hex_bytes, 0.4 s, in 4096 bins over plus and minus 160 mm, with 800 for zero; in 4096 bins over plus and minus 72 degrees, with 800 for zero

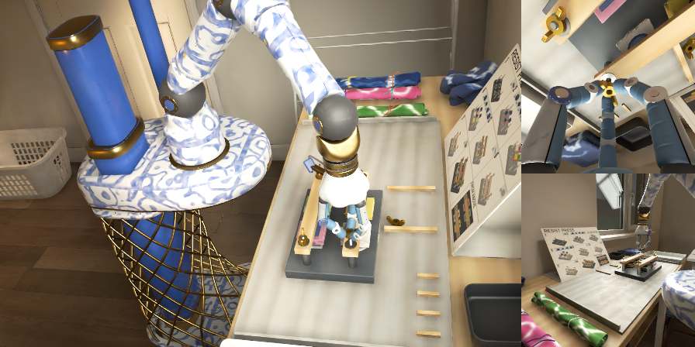R 45 701 745, 1 100 -1, 99 0 13, 12, tips 0 -13 146, 14 8 147, -12 7 147. Base. Camera 830, -11 58 81, 98 18 0

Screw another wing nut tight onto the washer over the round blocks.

7FF7FA85F7F7804800FF4800800800800800800800800800800800800
